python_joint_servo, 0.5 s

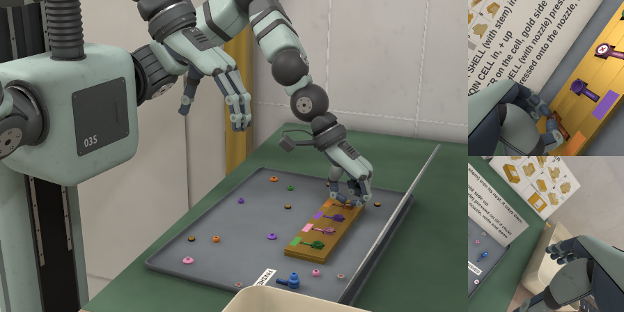R joints 154 26 57 84 72 -26 -36, 529 -189 278, 0 0 -100, 100 0 0, 81, tips 13 -10 103, 18 89 104, 3 90 105, -11 90 102. L joints 132 19 37 98 37 1 -15, 587 149 20, -1 0 -100, -100 2 1, 2, tips 14 -27 90, 15 -47 92, 6 -36 59, -8 -35 51. Torso joints 518. Base. Camera 1019 -879 549, -52 78 -36, 84 55 -1
right.servo_j([2.681, 0.462, 0.997, 1.460, 1.265, -0.447, -0.624])
right.gripper.move(0.081)
right.move_thumb(0.013, -0.010, 0.103)
right.move_index(0.018, 0.089, 0.104)
right.move_middle(0.003, 0.090, 0.105)
right.move_ring(-0.011, 0.090, 0.102)
left.servo_j([2.307, 0.330, 0.637, 1.716, 0.654, 0.022, -0.258])
left.gripper.move(0.002)
left.move_thumb(0.014, -0.027, 0.090)
left.move_index(0.015, -0.047, 0.092)
left.move_middle(0.006, -0.036, 0.059)
left.move_ring(-0.008, -0.035, 0.051)
torso.move(0.518)
base.move(0.000, 0.000, 0.000)

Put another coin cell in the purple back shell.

left.servo_j([2.321, 0.326, 0.639, 1.716, 0.656, 0.014, -0.264])
left.gripper.move(0.010)
left.move_thumb(0.014, -0.023, 0.090)
left.move_index(0.014, -0.056, 0.092)
left.move_middle(0.006, -0.036, 0.062)
left.move_ring(-0.008, -0.034, 0.055)
